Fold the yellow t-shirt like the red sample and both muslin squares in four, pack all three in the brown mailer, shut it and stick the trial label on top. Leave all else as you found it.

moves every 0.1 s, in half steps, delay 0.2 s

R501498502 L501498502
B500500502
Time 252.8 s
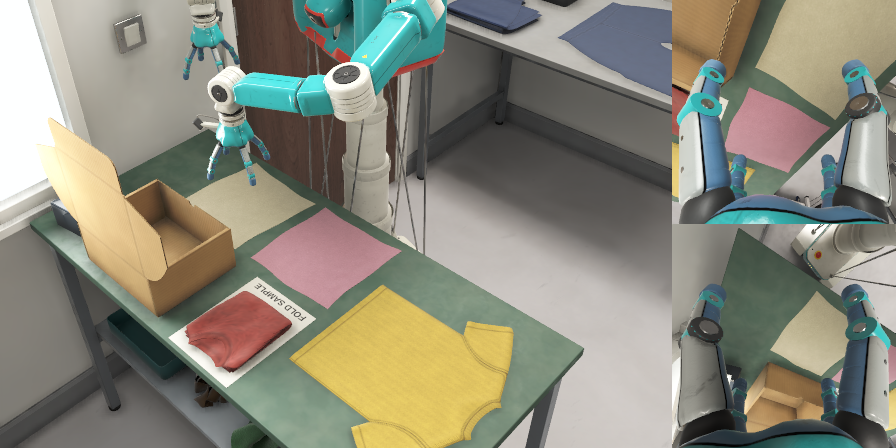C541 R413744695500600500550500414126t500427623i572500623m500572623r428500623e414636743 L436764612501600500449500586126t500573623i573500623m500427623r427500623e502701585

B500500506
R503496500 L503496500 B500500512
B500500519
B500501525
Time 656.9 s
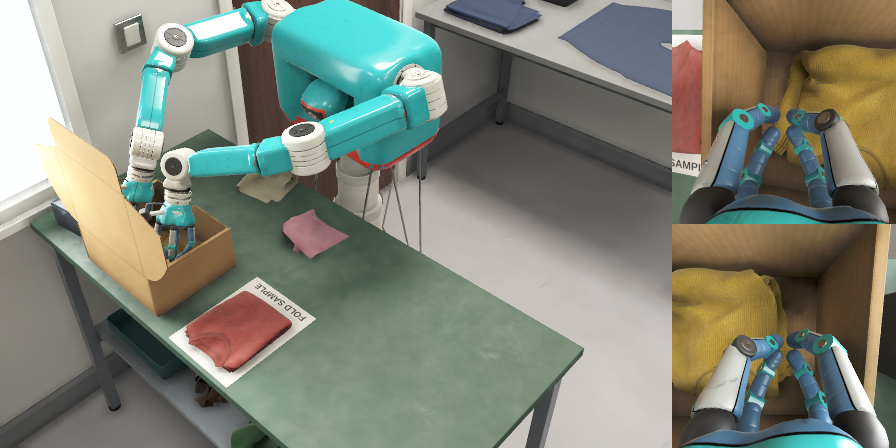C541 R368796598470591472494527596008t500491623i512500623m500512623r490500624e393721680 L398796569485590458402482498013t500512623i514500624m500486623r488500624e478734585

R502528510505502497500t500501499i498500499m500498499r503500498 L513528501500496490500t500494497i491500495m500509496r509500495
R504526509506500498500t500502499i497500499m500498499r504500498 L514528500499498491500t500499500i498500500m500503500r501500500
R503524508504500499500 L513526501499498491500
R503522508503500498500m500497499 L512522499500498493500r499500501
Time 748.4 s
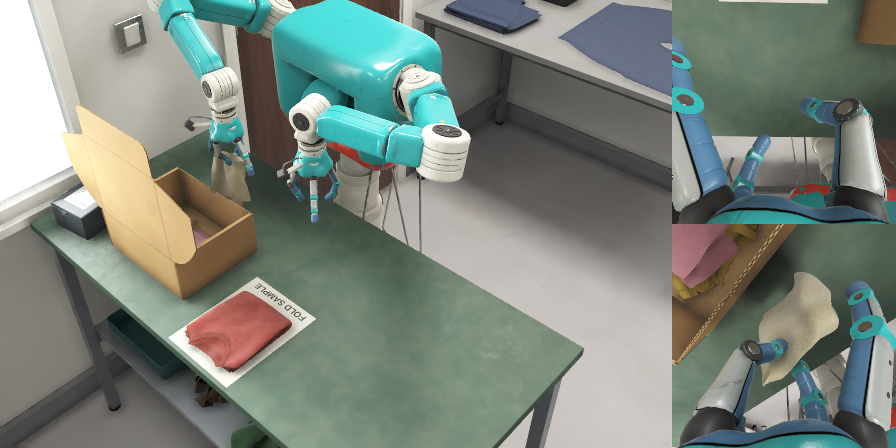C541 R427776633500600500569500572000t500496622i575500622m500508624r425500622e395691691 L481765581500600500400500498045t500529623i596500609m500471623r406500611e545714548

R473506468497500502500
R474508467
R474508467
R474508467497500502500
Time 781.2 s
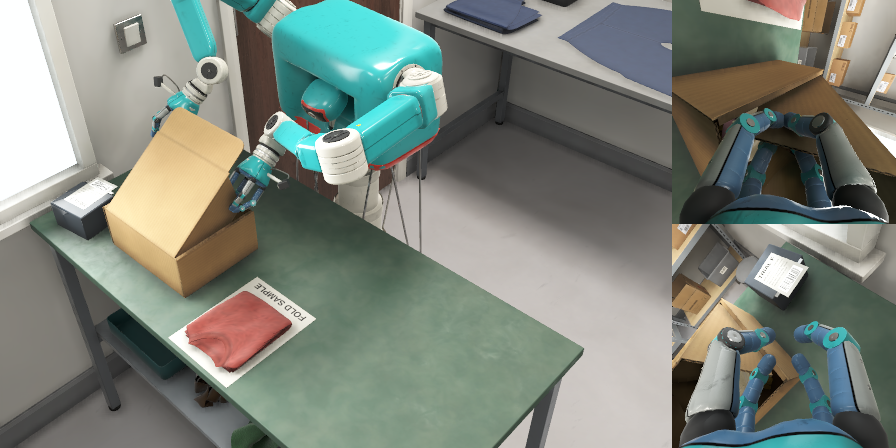C541 R381767652433568470548570552026t500480623i522500623m500520623r479500623e400673708 L432779591443558442529447420001t500507622i508500622m500493622r493500623e496725563

R478490503517492500500t500505500i495500500m500494500r505500500e489506520 Lt499481487i471503476m498527479r531503474
Rt500505500i495500500m500494500r505500500e496504508 Lt499481487i471503476m498527479r531503475
R501496502t500505500i495500500m500494500r505500500 Lt499481487i471503476m498527479r531503475
Rt500504500i495500500r506500500 Lt499481487i471503476m498527479r531503474
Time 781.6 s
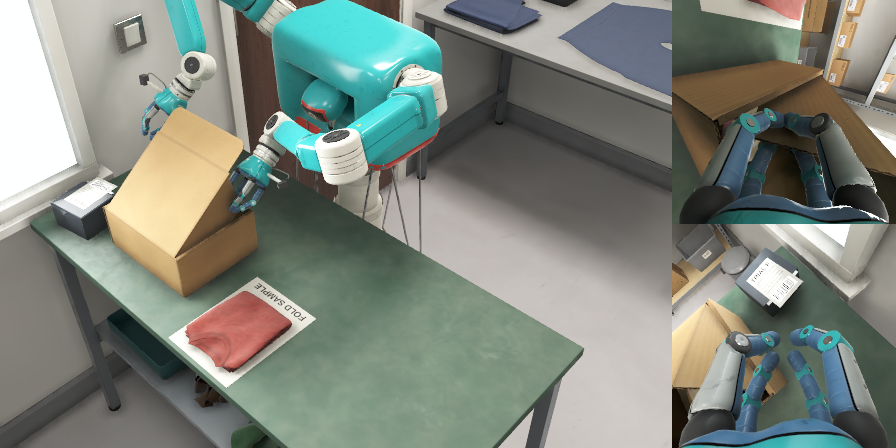C541 R375765653435572476544562565014t500486623i516500623m500514624r485500623e398674714 L432779591444558442529447420001t500507623i508500622m500493622r493500623e496725563

Rt500503500i495500500 Lt499481487i471503476m497527479r531503475
Rt500502499i497500499m500496498r504500498 Lt499481487i471503476m497527479r531503475
R496490498504498499500t500501500i497500500m500500499r502500500e496500508 Lt499481487i471503476m497527479r531503475
R487476492511492495500r501500500e493502522 Lt499481487i471503476m497527479r531503474
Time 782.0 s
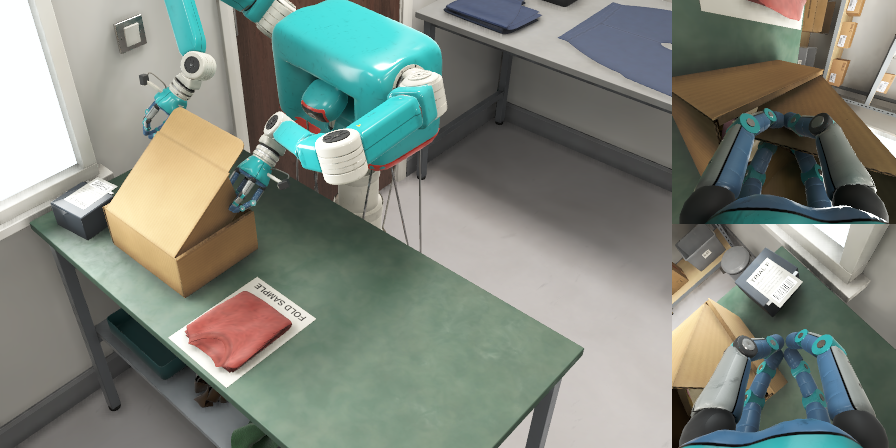C541 R375765653435572476544562565005t500491623i511500623m500509624r490500624e398674715 L432779591444558441529447420001t500507623i508500622m500493622r493500623e496725563

R481466487515490490500m500501500e490502531 Lt499481487i471503476m497527479r531503475
R480460485516488488500e489506530 Lt499481487i471503476m497527479r531503475
R481460484516486488500e487510524 Lt499481487i471503476m497527479r531503474
R480460482518486487500e487514516 Lt499481487i471503476m497527479r531503474
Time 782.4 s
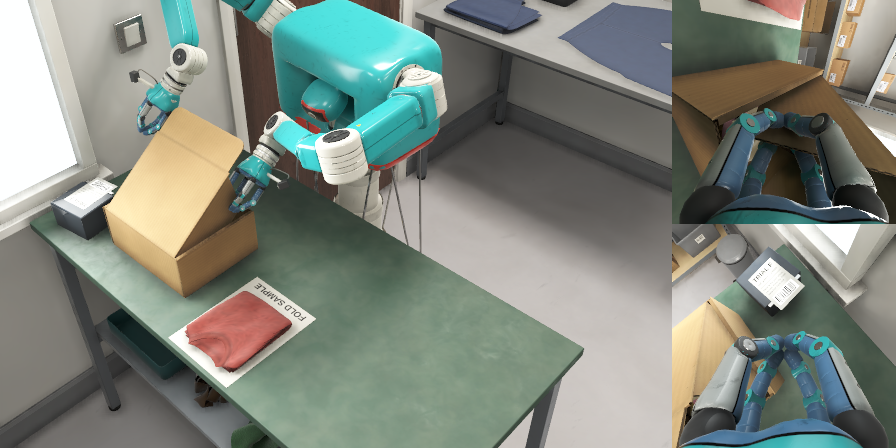C541 R372760651440577479543554572004t500491623i510500623m500509623r491500624e396675719 L432779591444558441529447420001t500507623i508500622m500493622r493500623e496725563

R480462482520486486500e489512505 Lt499481487i471503476m497527479r531503474
R480464482520484486500e495506493 Lt499481487i471503476m497527479r531503474
R481466479518482485500 Lt499481487i471503476m497527479r531503474
R485468479517482483500 Lt499481487i471503476m497527479r531503474
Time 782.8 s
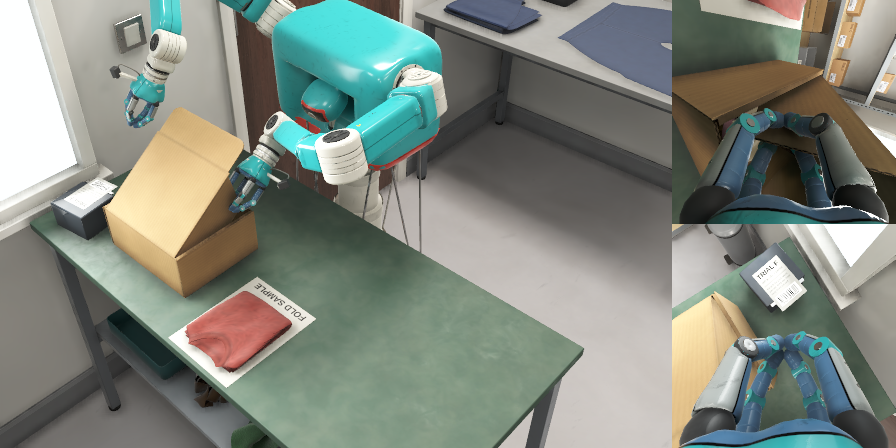C541 R368752647450585484540539583004t500491623i509500624m500509623r491500624e394677722 L432779591444558442529447420001t500507623i508500622m500493622r493500623e496725563

R496470471513484481500 Lt499481487i471503476m497527479r531503474
R510472459509484479500 Lt499481487i471503476m497527479r531503474
R524474447509484479500 Lt499481487i471503476m497527479r531503474
R532478438508484477500 Lt499481487i471503476m497526479r531503474
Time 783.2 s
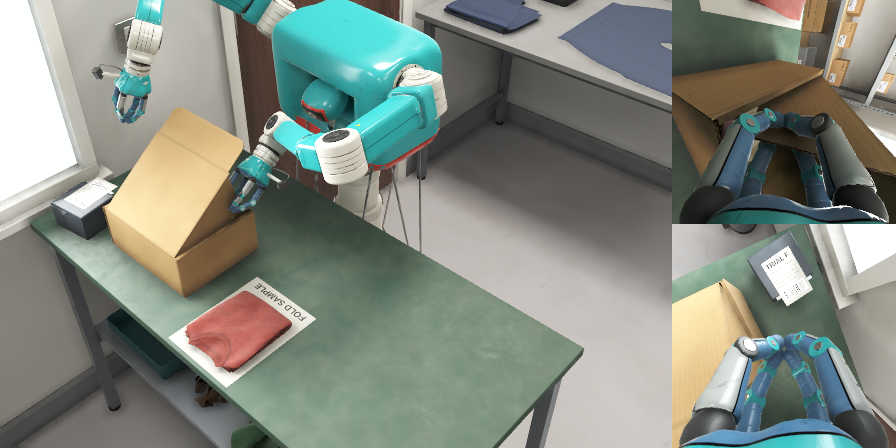C541 R366746641465593489533524592004t500491623i509500624m500509623r491500624e393679718 L432779591444558441529447420001t500507623i508500622m500493622r493500623e496725563

R537484435507486478500 Lt499481487i471503476m497526479r531503474
R535490439508488480500 Lt499481487i471503476m497526479r531503474
R536502443507488483500 Lt499481487i471503476m497526479r531503474
R534516444507490485500 Lt499481487i471503476m497526479r531503474
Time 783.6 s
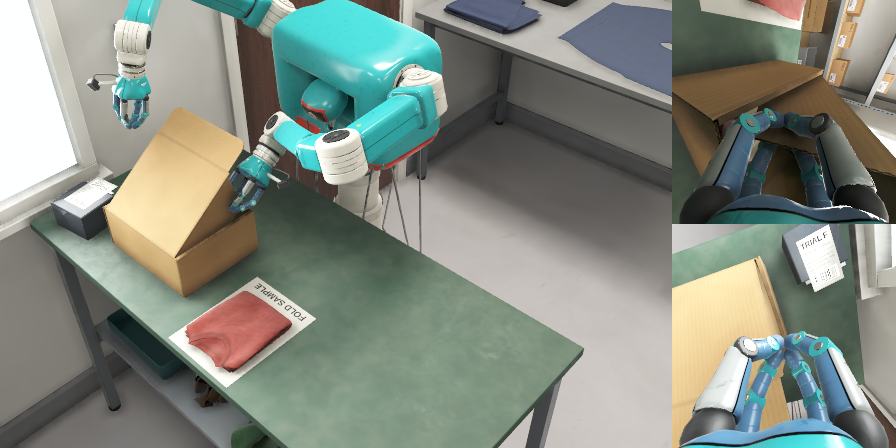C541 R374743627482598492525513596004t500491623i509500624m500509623r491500624e394682705 L432779591444558441529447420001t500507623i508500622m500493622r493500623e496725563

R532526448506492488500 Lt499481487i471503476m497526479r531503474
R531536451508494490500 Lt499481487i471503476m497526479r531503474
R531542454506494491500 Lt499481487i471503476m497526479r531503474
R531544454505494489500 Lt499481487i471503476m497526479r531503474
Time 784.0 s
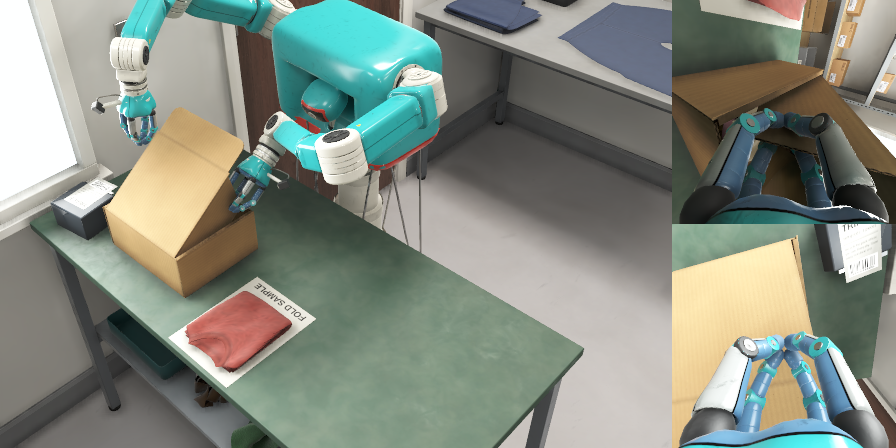C541 R381747615494600497519504598004t500491623i509500624m500509623r491500624e397690690 L432779591444558441529447420001t500507623i508500622m500493622r493500623e496725563

R523534467503496493500 Lt499481487i471503476m497526479r531503474
R514516485 Lt499481487i471503476m497526479r531503474
R504500499500498500500 Lt499481487i471503476m497526479r531503474
Lt499481487i471503476m497526479r531503474
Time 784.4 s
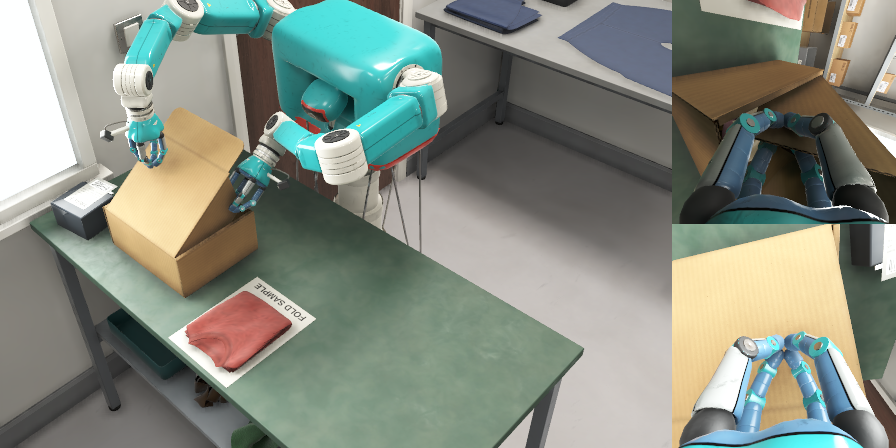C541 R387756607500600500516500599004t500491623i509500624m500509623r491500624e401699678 L432779591444558442528447420001t500507623i508500622m500493622r493500623e496725563

Lt499481487i471503476m497526479r531503474
R501498502 Lt499481487i471503476m497526479r531503474
R503502505 Lt499481487i471503476m497526479r531503474
R506506505 Lt499481487i471503476m497526479r531503474
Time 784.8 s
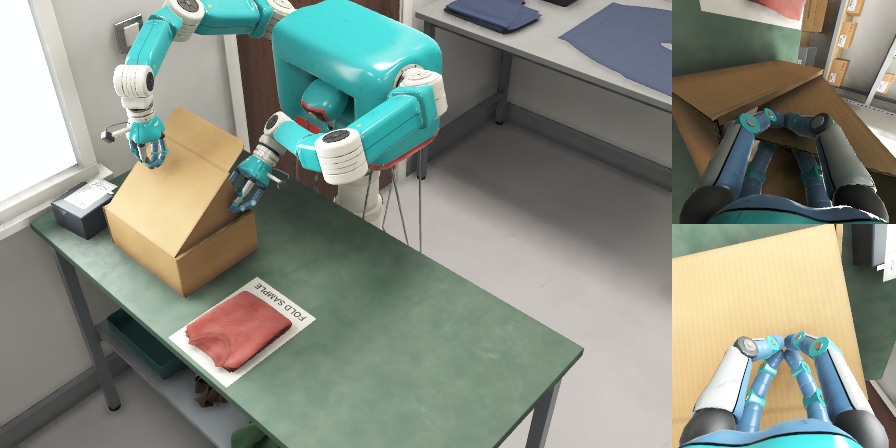C541 R387756607500600500515500599004t500491623i509500624m500509623r491500624e402699678 L432779591443558442529447420001t500507623i508500622m500493622r493500623e496725563

R506506505 Lt499481487i471503476m497526479r531503474
R506506505 Lt499481487i471503476m497526479r531503474
R506506505 Lt499481487i471503476m497526479r531503474
R505506507 Lt499481487i471503476m497526479r531503474
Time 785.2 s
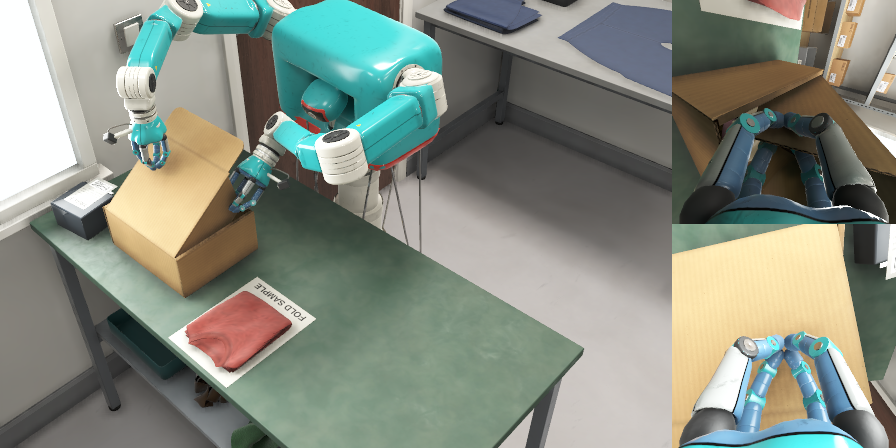C541 R388758608500600500515500599004t500491623i509500624m500509623r491500624e401699679 L432779591443558442529447420001t500507623i508500622m500493622r493500623e496725563

R505506507 Lt499481487i471503476m497526479r531503474
R505506507 Lt499481486i471503476m497526479r531503474
R506506505 Lt499481487i471503476m497526480r531503474
R507506507 Lt499481487i471503476m497526479r531503474
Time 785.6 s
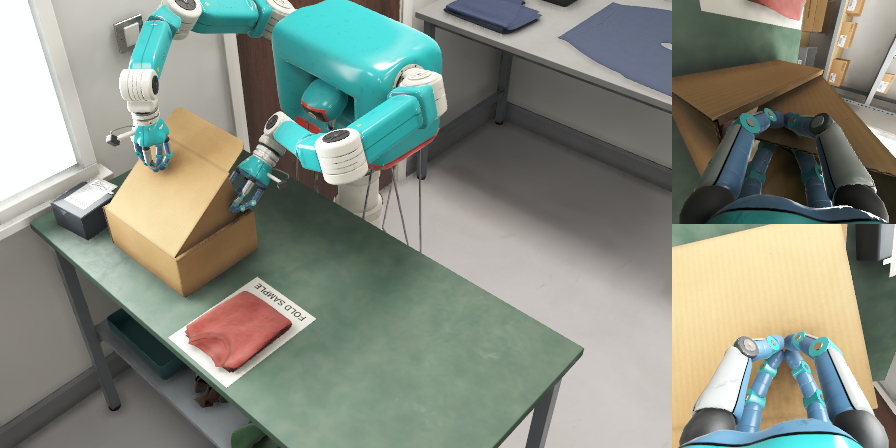C541 R389760609500600500515500599004t500491623i509500624m500509623r491500624e400699680 L432779591443558441529447420001t500507623i508500622m500493622r493500623e496725563

R506506505 Lt499481487i471503476m497526479r531503474
Lt499481487i471503476m497526479r531503474
R500496500 Lt499481487i471503476m497526479r531503474
Lt499481487i471503476m497526479r531503474
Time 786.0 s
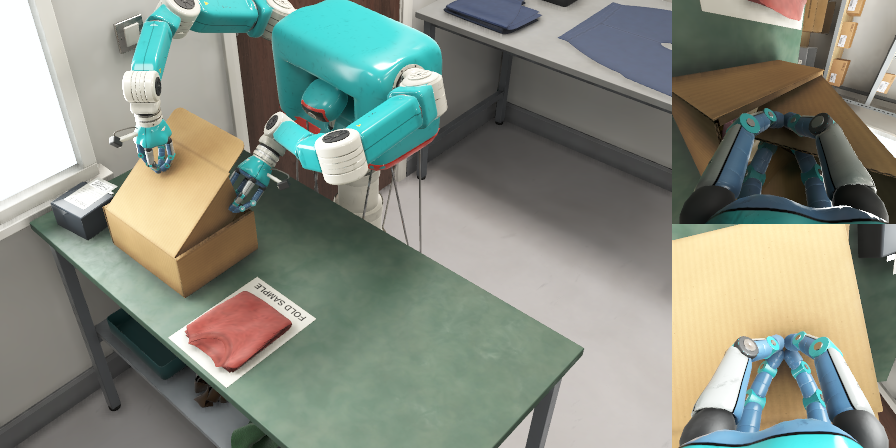C541 R389761610500600500515500599004t500491623i509500624m500509623r491500623e399699681 L432779591444558442528447420001t500507623i508500622m500493622r493500623e496725563

Lt499481487i471503476m497526479r531503474
Lt499481487i471503476m497526479r531503474
Lt499481487i471503476m497526479r531503474
Lt499481487i471503476m497526479r531503474
Lt499490494i484502490m498514491r518502489
L503496500t500501500i499500500m500501500r501500500
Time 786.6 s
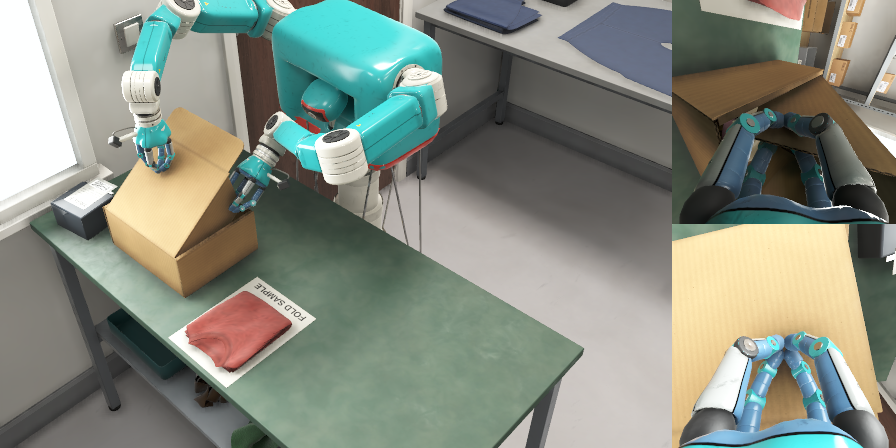C541 R389761609500600500515500599004t500491623i509500624m500509623r491500624e399699681 L432779591443558442529447420001t500507623i508500622m500493622r493500623e496725563

Lt500501500i501500500m500499500r499500500
Lt500502500i503500500m500497500r497500500
Lt500503499i503500499m500497499r497500499
Rm500500501 Lt500508499i508500499m500492499r490500499
Lt500518499i518500499m500482500r480500498
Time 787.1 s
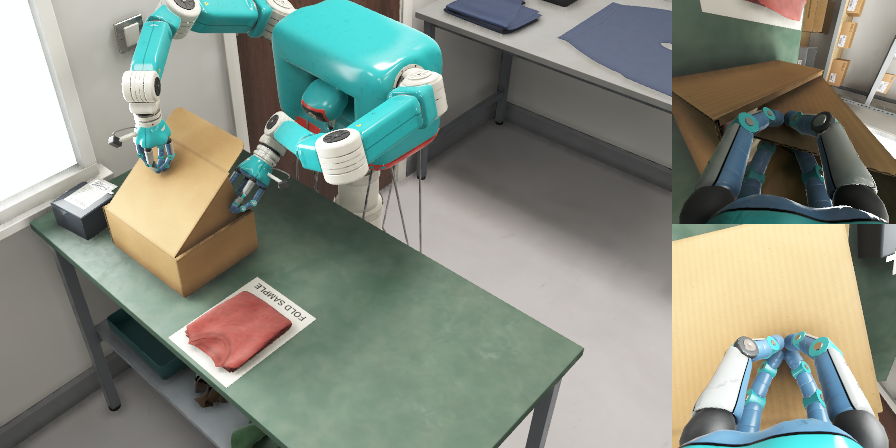C541 R389761609500600500515500599004t500491623i509500624m500509623r491500624e399699681 L433779591443558442529447420006t500510623i510500623m500490623r491500624e497725563

Lt500518500i522500500m500484501r482500500
Lt500511500i520500499r488500500
Lt500503501i511500500
Li500500501
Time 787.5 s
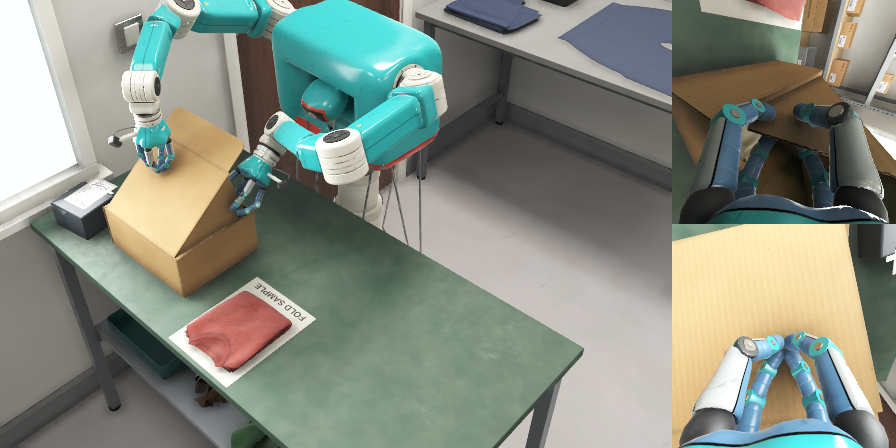C541 R389761609500600500515500599004t500491623i509500624m500509624r491500624e399699681 L432779591443558442529447420033t500525622i524500622m500478622r477500622e497725563

L504496502i495500501
L505494504i494500501
L505494504
Rm500500499 L507494503
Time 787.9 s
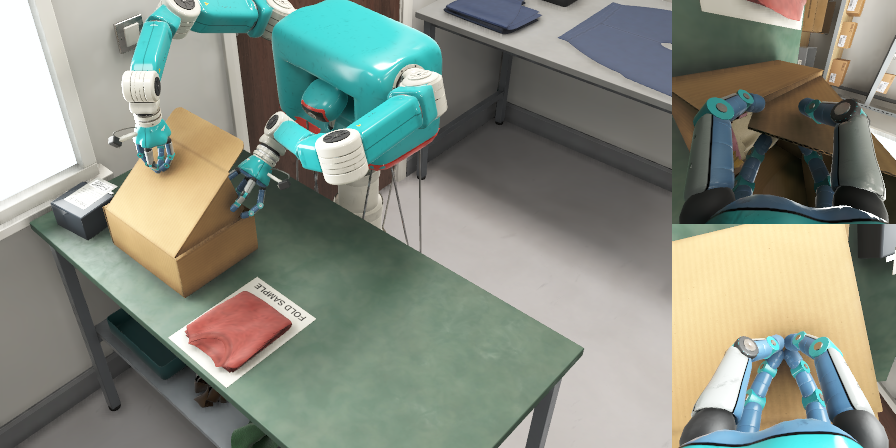C541 R389761609500600500515500599004t500491623i509500624m500508624r491500624e399699681 L433779591443558442529448420042t500528623i532500623m500473623r472500623e497725563

L508492504
L513488508
L518482515
L523478518
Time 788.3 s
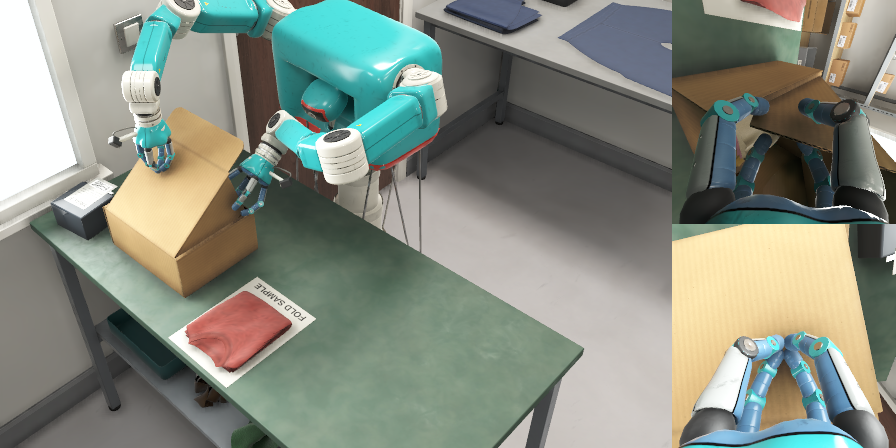C541 R389761609500600500515500599004t500491623i509500624m500509623r491500624e399699681 L434778592443558442529448420041t500528623i528500623m500473623r472500623e497725563

L527476520
L524478517
L520484511500502500500
Rr500500499 L519490496504506502500
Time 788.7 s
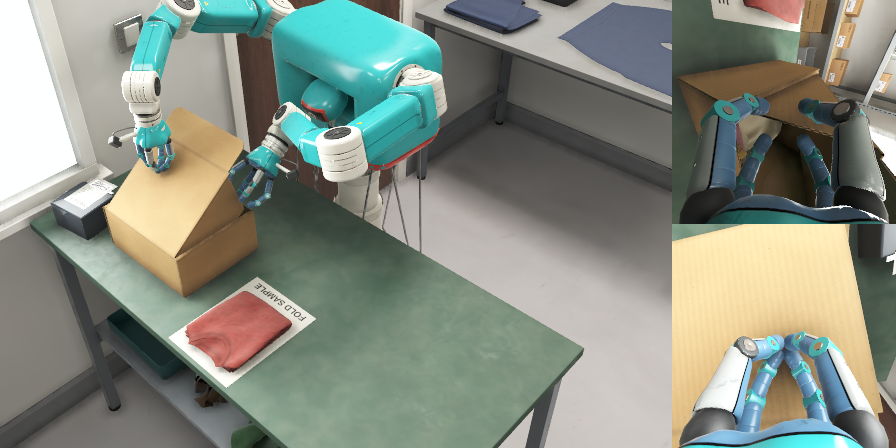C541 R389761609500600500515500599004t500491623i509500624m500509623r491500624e399699681 L438774595443558442529447420041t500528623i528500623m500473623r472500623e497723563

L525494483507510503500e544486472
L529498475508514504500
L531498471509514506500
L527498466509516506500e593520452
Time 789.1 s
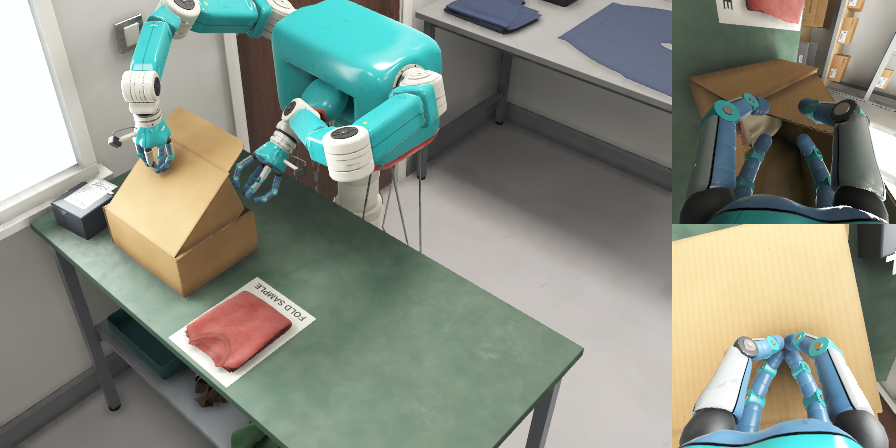C541 R389761609500600500515500599004t500491623i509500624m500509623r491500623e399699681 L443772595440559446526450417041t500528623i528500623m500473623r472500623e501721560

Rm500500501 L518494460509522509500e610526454
L509490454510524510500e624526461
L502486447511526512500e626520474
Rr501500500 L498484452511526512500e616518487
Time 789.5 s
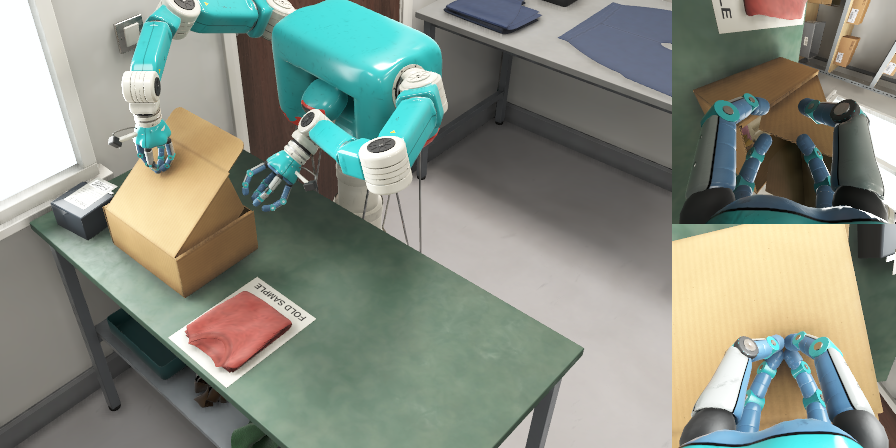C541 R389761609500600500515500599004t500491623i509500624m500508623r491500623e399699681 L448772588431559459517457411041t500528623i528500623m500473623r472500623e521723550

L497482465510526510500e594514495
L499476478511528512500e580508502
L503476493512528516500e571504504
L507472503512528516500e561500506
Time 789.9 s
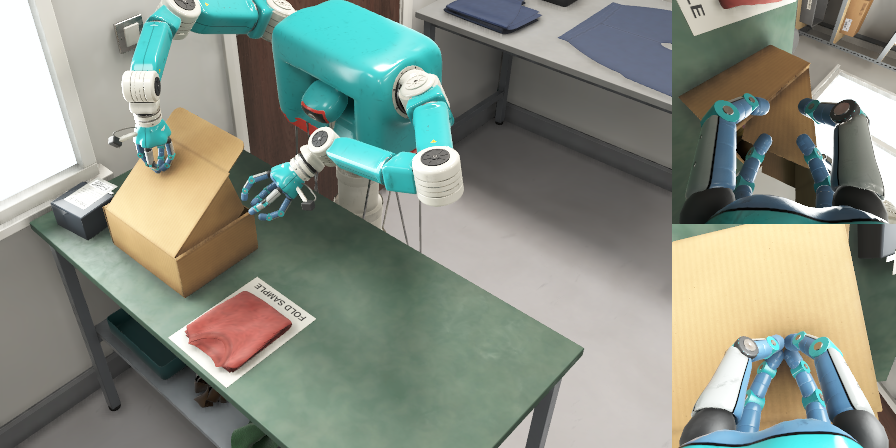C541 R389761609500600500515500599004t500491623i509500624m500509624r491500623e399699681 L447769578420556478502466406041t500528623i528500623m500473623r472500623e546727546

L509468506512530516500e551490510
L510466508512530516500e544480510
L511464509512528516500e539472510
L511464512509526516500
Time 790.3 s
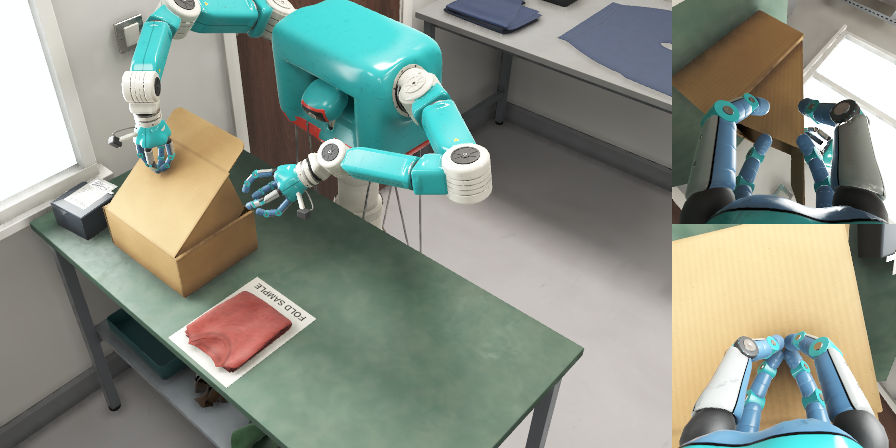C541 R389761609500600500515500599004t500491623i509500624m500508623r491500623e399699681 L448763578412547501485473405041t500528623i528500623m500473623r472500623e559726548

L510468515506522513500
L509468516507518510500
L509468520507516510500
L508470526506514508500
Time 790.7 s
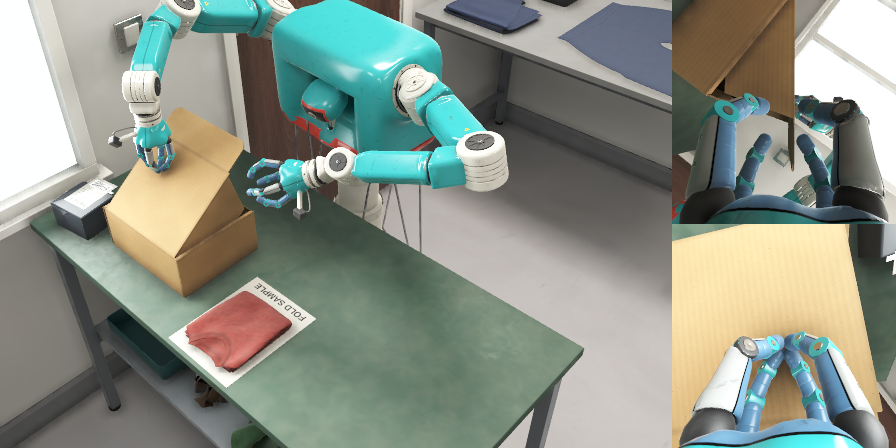C541 R389761609500600500515500599004t500491623i509500624m500509624r491500623e399699681 L450756581409536521470477407041t500528623i528500623m500473623r472500623e566720550

Rm500500499 L506470530506514508500
L504470534506514508500
L505470535506514508500
L507472537506514508500
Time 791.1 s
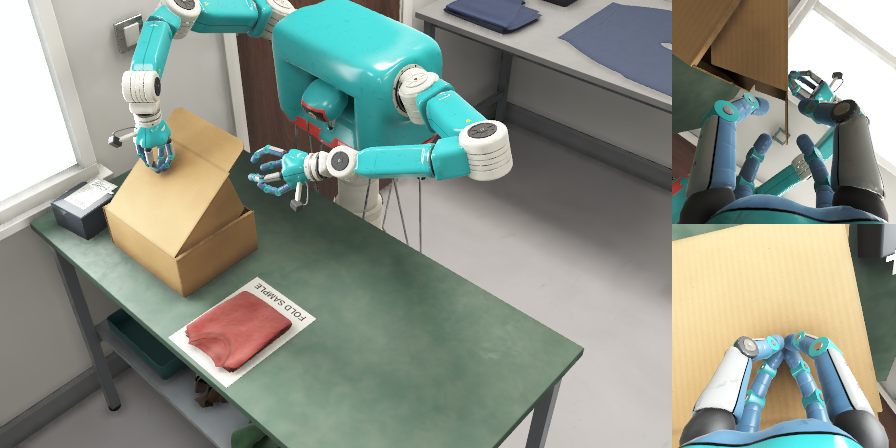C541 R389761609500600500515500599004t500491623i509500624m500509623r491500623e399699681 L451750586410528532461479410041t500528623i528500623m500473623r472500623e567715551

L505472538506514508500
L505478531505510507500
L504488517
L503496505500502500500
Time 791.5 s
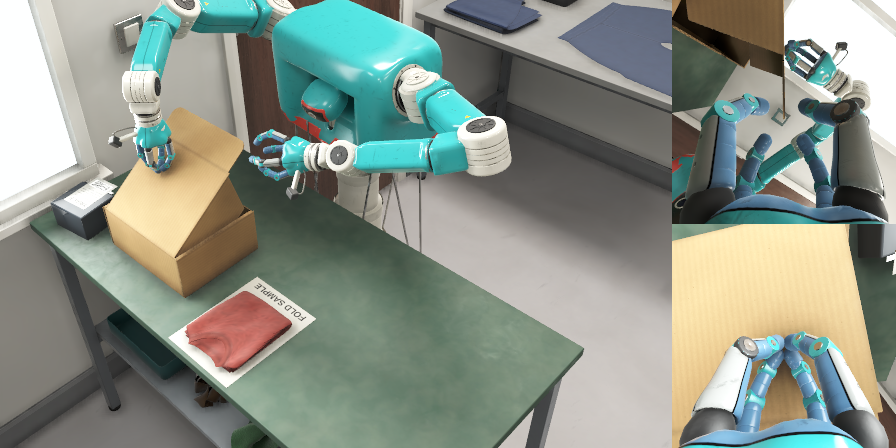C541 R389761609500600500515500599004t500491623i509500624m500509623r491500623e399699681 L452744594412521543453481414041t500528623i528500623m500473623r472500623e565713551

hold
hold
hold
L493498505t500495500i495500500m500504500r507500500
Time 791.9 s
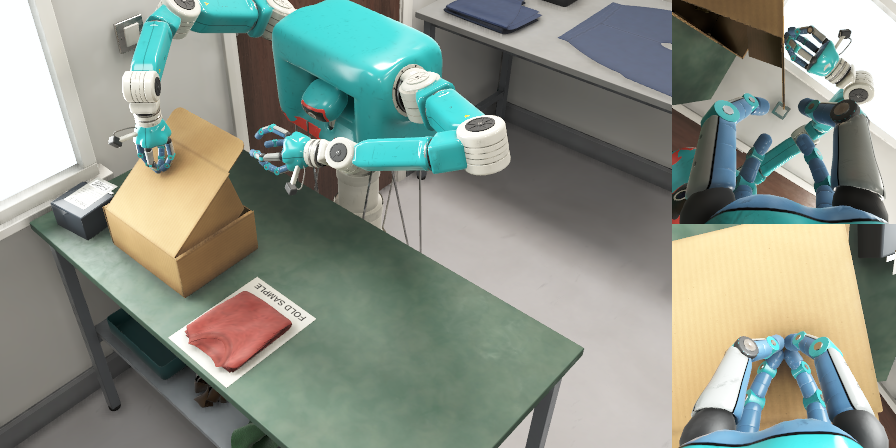C541 R389761609500600500515500599004t500491623i509500624m500509623r491500623e399699681 L452742596413520545452481415041t500528623i528500623m500473623r472500623e565712551

L483500510r509500500
L476504515t500495500i495500500m500504500r504500500
L473506517t500495500i495500500m500504500r504500500
L468506517t500496500i495500500m500504500r503500500
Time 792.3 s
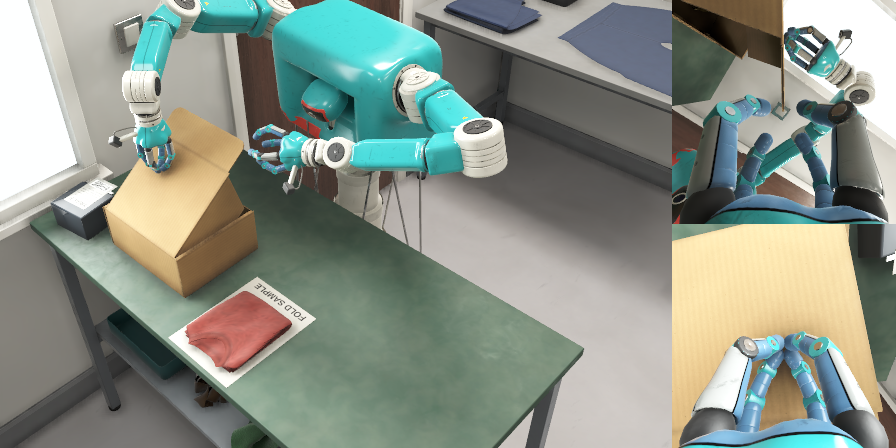C541 R389761609500600500515500599004t500491623i509500624m500509623r491500623e399699681 L450743597413520545452481415036t500524623i525500623m500475623r476500623e563714550

L467506519501498502500m500504500
L468506520t500497499i496500499m500504499r504500499
L471506518498500501500t500491496i488500495m500511495r511500495
L476502515498500501500t500499500i499500500m500501500r501500500e470520496
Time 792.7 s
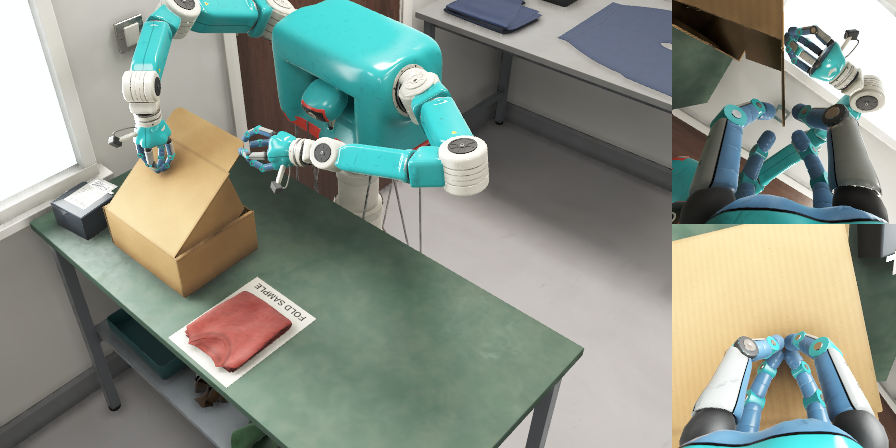C541 R389761609500600500515500599004t500491623i509500624m500509623r491500623e399699681 L443745601413520545452481415027t500519623i520500623m500479623r480500623e555724547

L482502513t500502501i502500501
L490500507r495500503
hold
hold
